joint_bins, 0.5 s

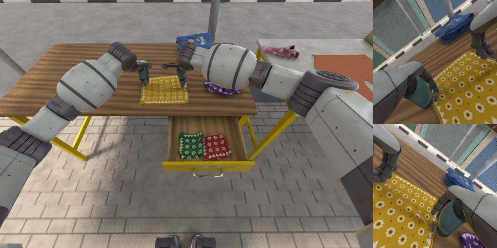R joints 95 23 -84 84 40 -67 63, 859 23 854, 0 0 -100, 100 8 0, 19, tips 21 38 153, 30 78 155, 6 77 155. L joints 72 38 -47 91 35 -72 38, 851 231 859, 0 1 -100, -100 0 0, 0, tips 22 -54 150, 29 -70 154, 6 -65 152. Torso joints 461. Base. Head 0 56. Camera 197 0 1407, 56 0 -83, 0 -100 0

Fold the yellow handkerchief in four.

126 124 128 122 126 131 127 73 128 124 128 128 134 128 128 134 128 128 128 128 128 128 128 128 0 128 128 128 128 128 128 128 128 128 128 128 128 128 128 128
